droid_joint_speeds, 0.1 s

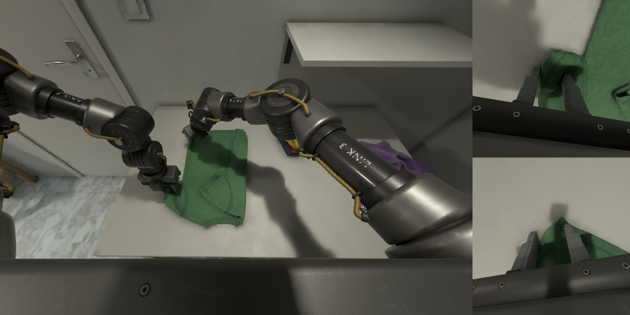R joints 86 -19 -118 49 -37 -3 -60, 644 189 17, 41 39 -83, 70 -71 1, 40. L joints 100 32 -125 131 -61 -12 2, 384 236 14, 0 0 -100, -1 -100 0, 34. Torso joints 666. Base. Head 0 54. Camera 121 -1 572, 58 0 -81, 0 -100 0

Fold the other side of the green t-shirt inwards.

[0.00, 0.03, -0.01, 0.00, 0.02, 0.00, -0.01, 0.68, 0.00, -0.01, 0.02, -0.05, 0.01, 0.10, -0.03, 0.74, 0.000, 0.000, 0.000, 0.00, 0.00, 0.00]
